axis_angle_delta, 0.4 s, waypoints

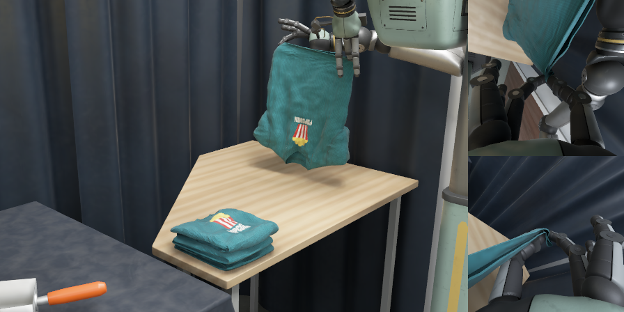R 613 -245 1156, 90 42 -13, 32 -40 86, 0, tips 0 -8 145, 23 77 145, 0 8 148, -23 78 145. L 362 -230 1156, 10 -54 -84, 35 -77 54, 0, tips 0 10 145, 23 -78 146, 0 -6 149, -23 -77 145. Base. Camera -479 1261 1353, 62 -73 -29, -76 -65 1

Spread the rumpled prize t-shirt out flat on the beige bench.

right position: 0.0 0.0 0.0; gripper: 0.1; thumb: 0.0 2.9 -1.8; index: 0.0 0.1 0.0; middle: 0.0 -4.3 -3.2; ring: 0.0 0.0 0.0
left position: 0.0 0.0 0.0; thumb: 0.0 -1.4 -0.6; index: 0.0 0.1 0.0; middle: 0.0 2.4 -1.3; ring: 0.0 0.0 0.0
base: 0.0 0.0 0.0
